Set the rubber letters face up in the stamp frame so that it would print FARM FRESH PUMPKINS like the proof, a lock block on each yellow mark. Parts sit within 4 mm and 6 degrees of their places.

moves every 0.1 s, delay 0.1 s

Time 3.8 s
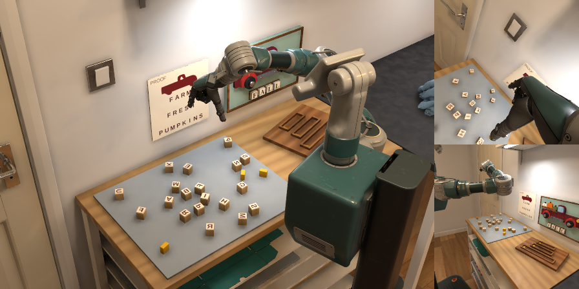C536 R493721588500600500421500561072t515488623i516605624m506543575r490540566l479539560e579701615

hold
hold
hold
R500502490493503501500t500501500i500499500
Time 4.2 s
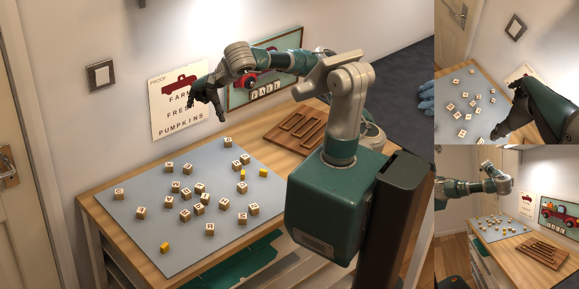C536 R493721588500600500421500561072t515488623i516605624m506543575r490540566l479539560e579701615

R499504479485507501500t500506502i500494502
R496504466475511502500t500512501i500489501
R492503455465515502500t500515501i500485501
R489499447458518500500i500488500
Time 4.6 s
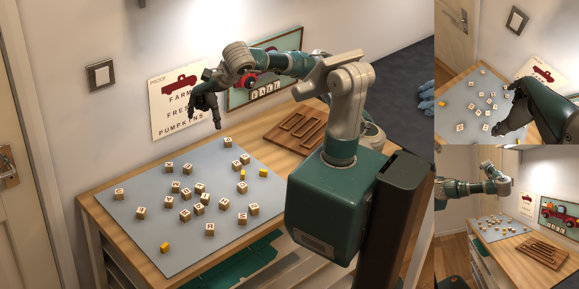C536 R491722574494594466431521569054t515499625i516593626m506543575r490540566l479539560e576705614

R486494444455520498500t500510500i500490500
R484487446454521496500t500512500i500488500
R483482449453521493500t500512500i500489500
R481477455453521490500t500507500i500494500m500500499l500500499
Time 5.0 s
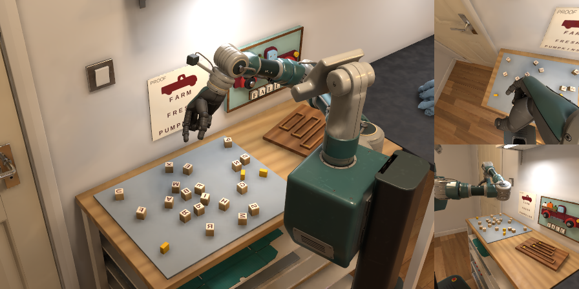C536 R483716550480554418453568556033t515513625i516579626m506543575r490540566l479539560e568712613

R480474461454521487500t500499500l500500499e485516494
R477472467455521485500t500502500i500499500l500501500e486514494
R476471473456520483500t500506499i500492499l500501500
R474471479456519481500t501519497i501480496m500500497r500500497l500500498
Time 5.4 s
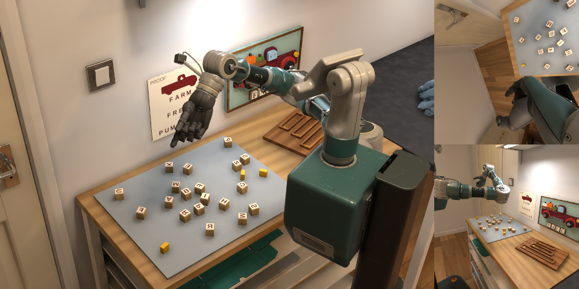C536 R473703535458500409483598509028t515517625i516575625m506543574r490540566l479540559e561718610

R471472485457519480500t500502500i500499500m500500501r500501500l500499500
R469474491457518478500t499496501i499507501m500500501r500500501
R468476496457517477500t499491501
R466480501457516477500
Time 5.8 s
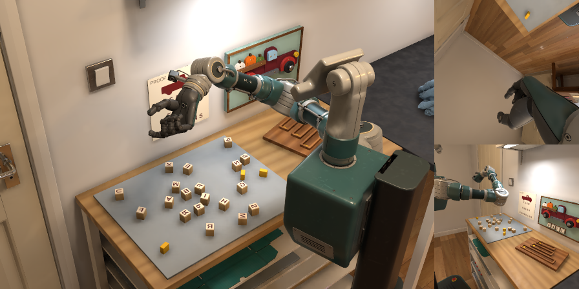C536 R459690532430467436507585448025t515519625i515574625m506543574r490540566l478539559e554724606

R465484505458516476500
R464489510458515475500
R464493513457515476500
R463499516457515476500
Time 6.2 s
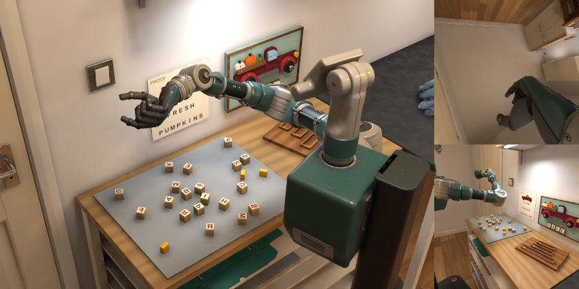C536 R442684539408469477512533407027t515518624i515576625m506543574r490540566l478539559e549725603

R463504518458515476500
R463510519458515476500
R465514521457515477500
R467520523457516478500
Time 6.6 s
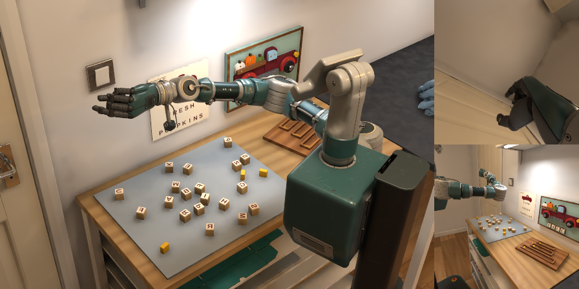C536 R425690549400500509492469405027t515518624i515576625m506543574r490540566l478539559e547710604

R468526525457518478500e491448490
R470534526458519478500e485467485
R473540525458520479500
R478545523458523480500
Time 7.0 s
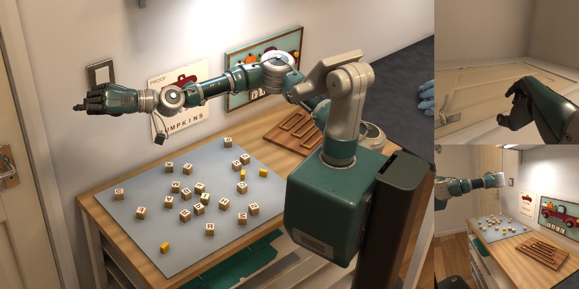C536 R413705560411540521455428447027t515518624i515576625m506543574r490540566l478539559e542695599

R483550521459525480500
R489555518461526481500e478499481
R494558516462528482500
R501561513463532482500
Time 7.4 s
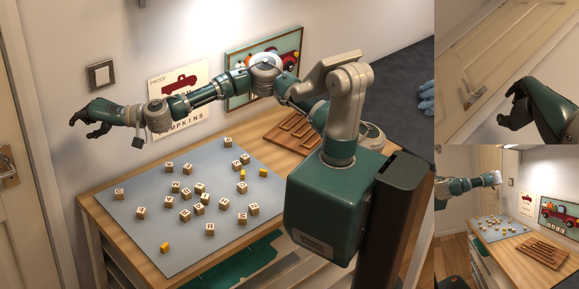C536 R408729570434574516428432515027t515518624i515576625m506543574r490540566l478539559e533695592

R508564510465534482500e479520482
R516564506469537482500e479522480
R523562503473539482500e480525479
R531560498477541482500e480528477
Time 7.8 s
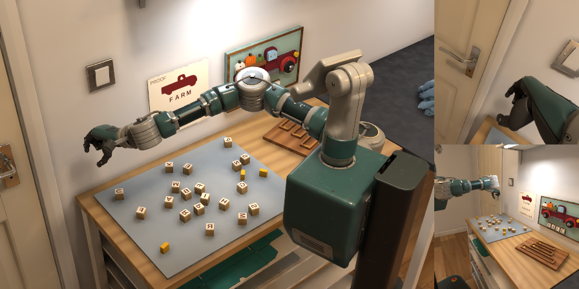C536 R415756573461592504441472576027t515518624i515576625m506543574r490540566l478539559e525705585

R538556494481543483500e482528476
R543548490486542483500e483532475
R544538487491539483500e488535476
R541528486496533484500
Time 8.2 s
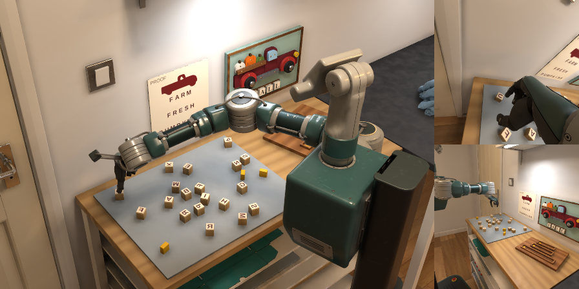C536 R433777570485599498494501600027t515518624i515576625m506543574r490540566l478539559e519718576

R534519488499526487500
R525510490500518491500
R516505493500511494500
R508502496501505497500
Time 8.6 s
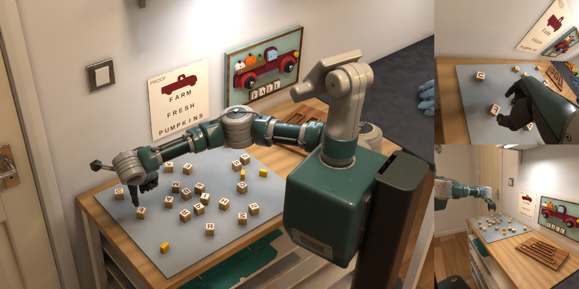C536 R444783566499600499523501597027t515518624i515576625m506543574r490540566l478539559e516723570

hold
R501500500500500499500
hold
R500499499500500500500
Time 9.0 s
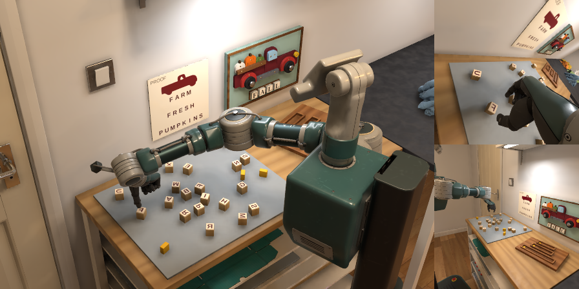C536 R445783566501600500525500597027t515518624i515576625m506543574r490540566l478539559e516723570

R500501498t500503500i500497500
R498512499t500504500i500496500r500500499
R496522499t500502500i500498500r500501500
R496520498t500504499i500496499
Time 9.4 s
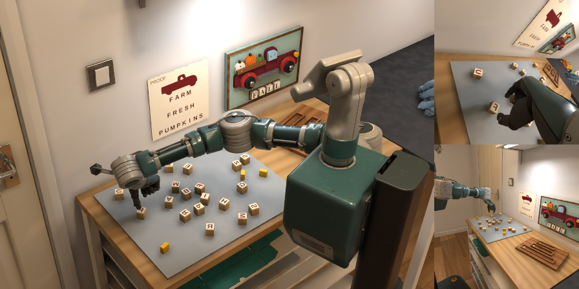C536 R444788566500600500525500597023t515521624i515573626m506543574r490540566l478539559e515726567

R497512498t500501500i499500500
R498511499t500500501i500501500
R500513500t500500501i500498500
R501513500t500504500i500495500
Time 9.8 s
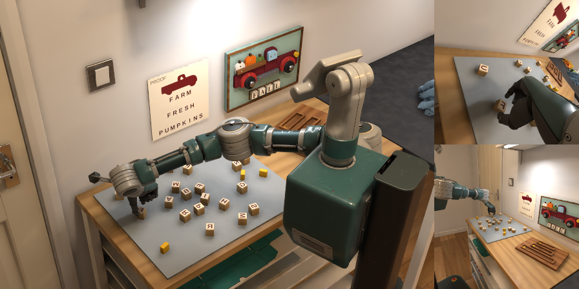C536 R442794565500600500525500597022t515521625i515573625m506543574r490541566l478539559e515729564

R501509500t500506500
R501504499t500506500i500496500
Rt500505500i500495500
Rt500505500i500495500
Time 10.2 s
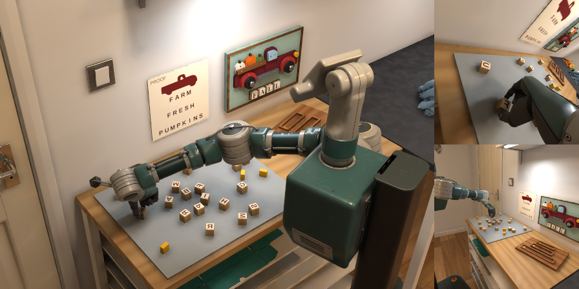C536 R442796566500600500525500597013t515528625i515568625m506543574r490541566l478539559e515730564

Rt500505500i500495500
Rt500505499i500495499r500500499
Rt501510497i501490497m500500497r500500497l501501498
R501500499t501514495i502486495
Rm500500497r500500497l501501497
Rt501516496i502485496m500500497r500500497
R502499498t501516496m500500497r500500497l500500498
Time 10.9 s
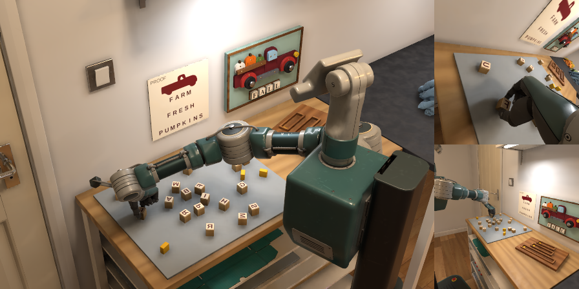C536 R442797566500600500525500597010t515529624i515565625m506543570r490541562l479540556e515730564

Rm500500497r500500497l500500498
hold
Rm500500497r500500497l500501498
hold
R501495499m500500497r500501497l500501498
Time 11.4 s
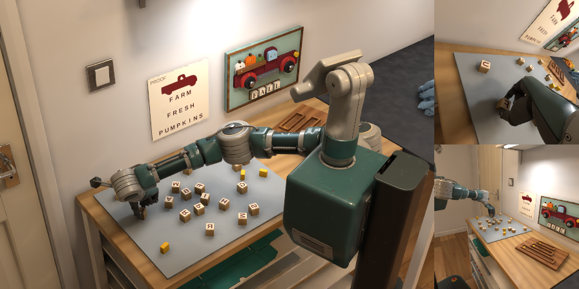C536 R443796565500600500525500597010t515530625i515565626m506544566r490541559l479540554e515730564

R501487499
R502479500e499487506
R503473502m500501499r499501499l500501499e500483509
R511472511500497500500
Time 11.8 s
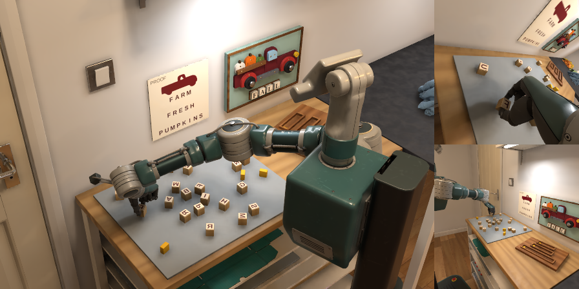C536 R443790565500600500525500597010t515530625i515565626m506544564r490542557l478541552e515726567

R526475524499494500500
R539482538499491500500
R546489545499489500500e545490560
R548495546499488499500e551491555
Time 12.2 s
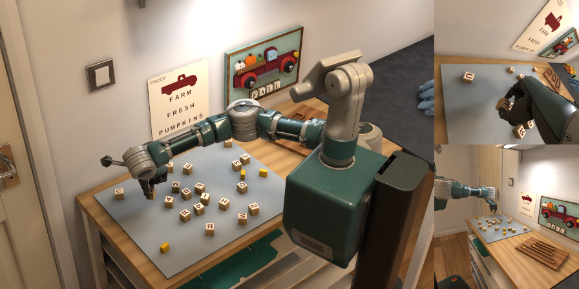C536 R455781577500600499515501599010t515530625i515565626m506544563r490542556l478542551e530721589

R548498545499488499500e556493549
R548500544499488499500e558494542
R547499545499488499500e561493536
R547499546499488499500e563491530
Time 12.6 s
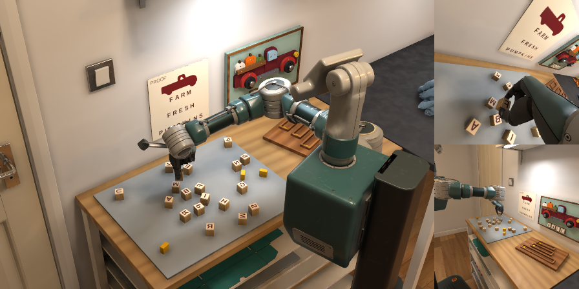C536 R476781597501600498497502600010t515530625i515565626m506544563r490542556l478542551e555718608

R548499546500489500500e565491524
R548500545500489500500e567493518
R548499545499488499500e569493512
R548499545499488499500e568494506
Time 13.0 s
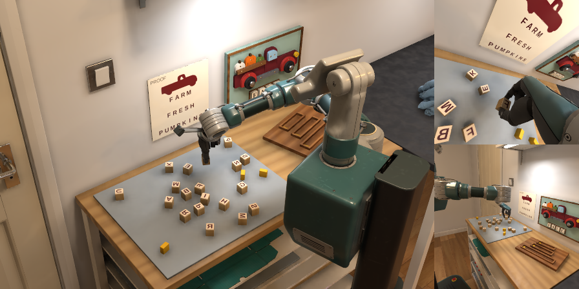C536 R496781617501600497480503598010t515530625i515565626m506544563r490542556l478542551e584714615

R548500545499489499500e565497500
R547500545500489499500e562498495
R547499546500488500500e558496491
R548500545500488500500e551495489
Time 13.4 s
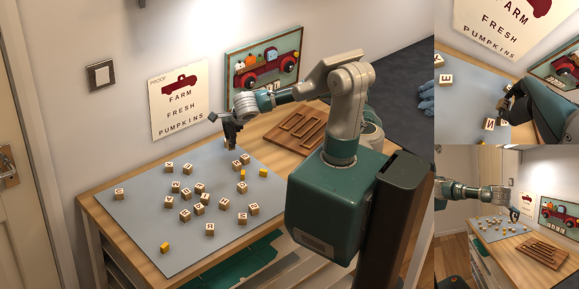C536 R517781636503600497463504593010t515530625i515565626m506544563r490542556l478542551e610712613

R548499545500488499500
R548499545499488499500
R548499545499488500500
R548499545500488500500
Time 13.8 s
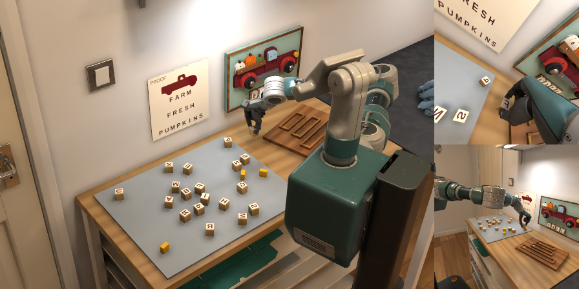C536 R538781656504600496447506585010t515530625i515565626m506544563r490542556l478542551e627711607

R548499545500488499500
R547499545500488499500
R547499544500488499500
R545499542501488499500
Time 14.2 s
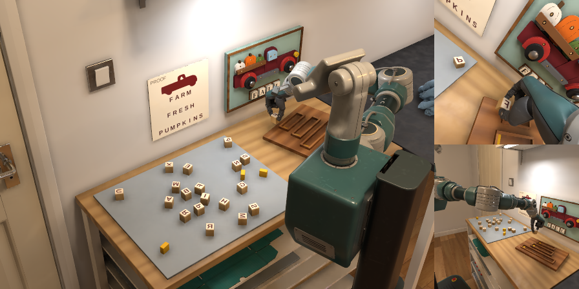C536 R558781676505600496434507575010t515530625i515565626m506544563r490542556l478542551e632712605

R540499537501489499500
R533501531500491500500
R526505523500493500500
R517508515501495499500e483504508
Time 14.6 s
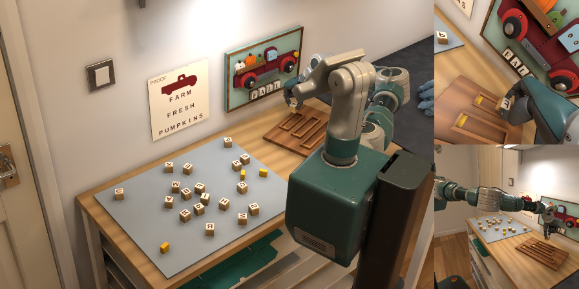C536 R575781692506600496424507564010t515530625i515565626m506544563r490542556l478542551e627713607

R508508506501497499500
R503505501
R501503498
hold
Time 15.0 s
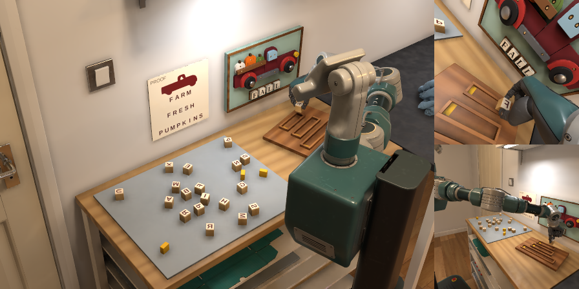C536 R578785695507600497422507562010t515530625i515565626m506544563r490542556l478542551e624714609

hold
hold
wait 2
R499497497
hold
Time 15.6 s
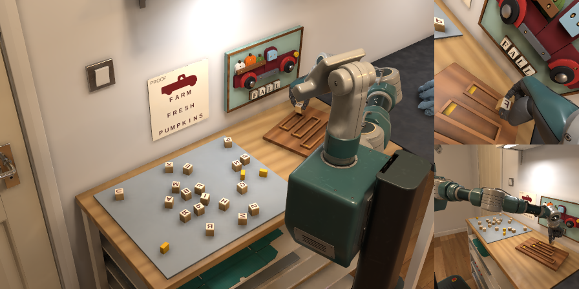C536 R578785695507600497422507562010t515530625i515565626m506544563r490542556l478542551e624714609

hold
hold
R500499500499500501500
R499501502498500503500
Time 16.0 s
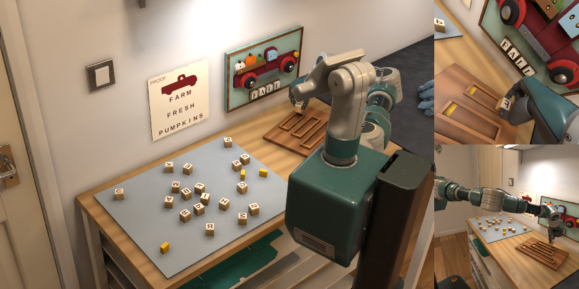C536 R578785695507600497422507562010t515530625i515565626m506544563r490542556l478542551e624714609

R499505502
R500508499
R500510498
R500509498
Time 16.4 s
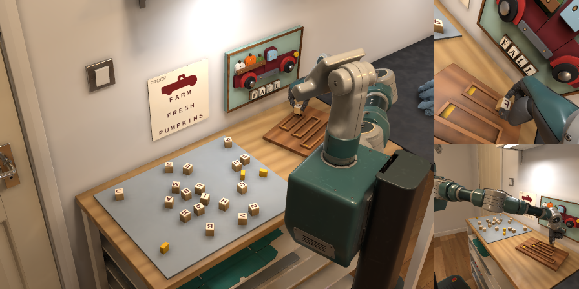C536 R578788696504600495421506562010t515530625i515565626m506544563r490542556l478542551e621716610

R500505498
hold
R500499497
hold
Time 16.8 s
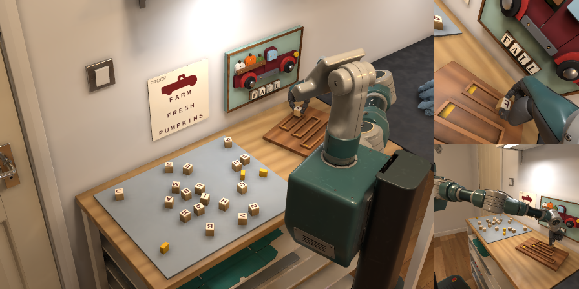C536 R578790696504600496421506562010t515530625i515565626m506544563r490542556l478542551e620717610

R500499498
R500500499500501499500
R500502500
R500503501
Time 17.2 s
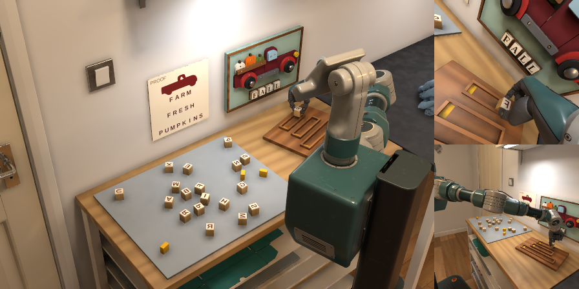C536 R578791697505600495422507562010t515530625i515565626m506544563r490542556l478542551e619717610

R500504501501500500500
R500503499503500502500
R502503497504500504500
R503502496504500505500
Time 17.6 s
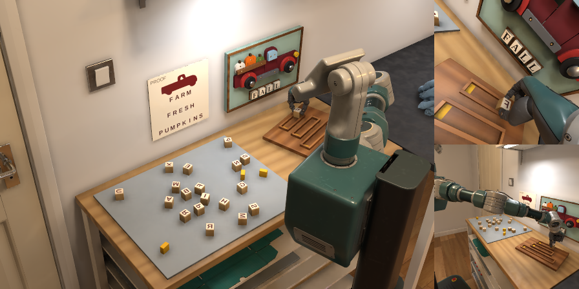C536 R578793697502600498422503562010t515530625i515565626m506544563r490542556l478542551e620718610

R503501497503500504500t500513496i502487496m500501499r500501500
R501501498502500503500t500505499i501494499m500500499
Rt500499500i500501500m500499500r500499500
Rt500499500m500499501r500499500
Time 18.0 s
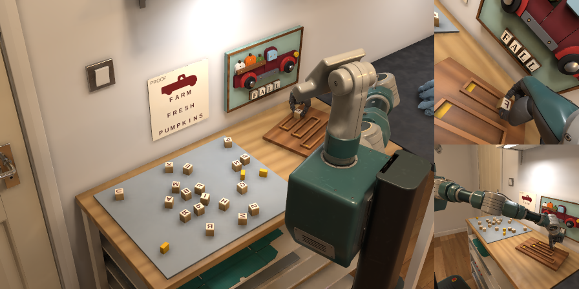C536 R578794697498600501422497562012t514529625i515566626m506544563r490543556l478542551e623719609

Rt500498500i500502500m500500501
R500499498t500498500i500502500
Rt500495500i500504500
Rt500493500i500506500m500499505r500498503l500500503
Ri500504500m500499507r500499506l501498505
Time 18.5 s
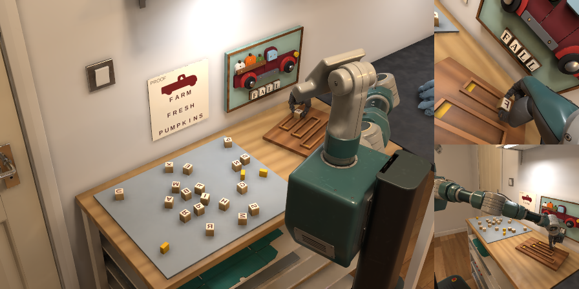C536 R579794697498600501422497562019t514523625i515571626m506544565r490541557l478542552e622719609

Rt501497500m500499507r500499505l501497504
R500498498m500500506r500500503l501498504
R500491498m500500502r500500502l500499503
R500483497m500500502r500500502l500500502
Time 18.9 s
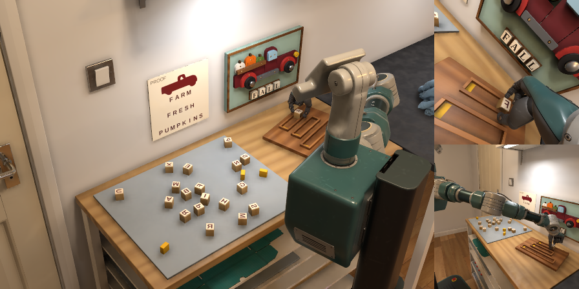C536 R578793697498600501422498562023t515520625i515573626m506543573r490540562l479539557e623718609

R493477489500496500500m500501502r500500502l500500502
R483475479500491500500r500500502
R470481467500485500500r500500502
R461490457500480499500
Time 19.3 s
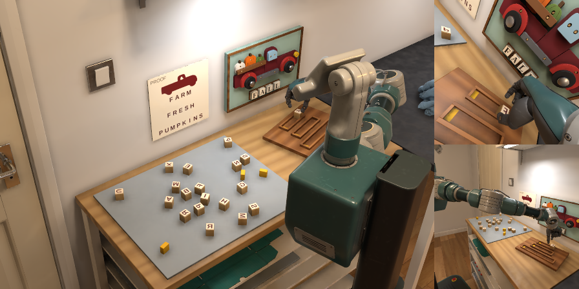C536 R572784690498600502415497552023t515520625i515573626m506544574r490540565l478539559e628714607

R455496452500477499500
R455498451499476500500e497497502
R455499450499476500500
R454499450499476500500
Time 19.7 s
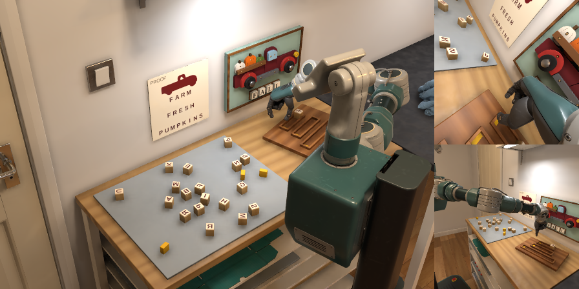C536 R552783670499600501402498520023t515520625i515573626m506544574r490540566l478539559e628713607

R455500450499476500500
R455499451500476500500
R455499451500476500500
R455500450499476500500e472503510
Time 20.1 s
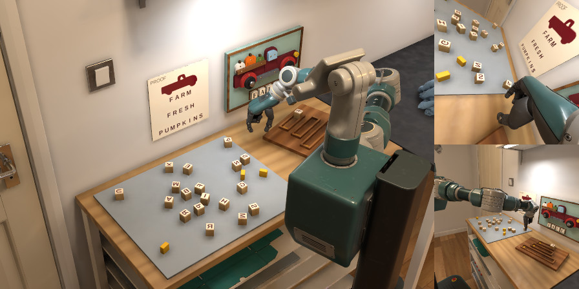C536 R533783649499600500401499484023t515520625i515573626m506544574r490540566l478539559e621715610

R455499451499476500500e468501510
R455498451500476500500
R454499450500476500500
R455500450500476500500
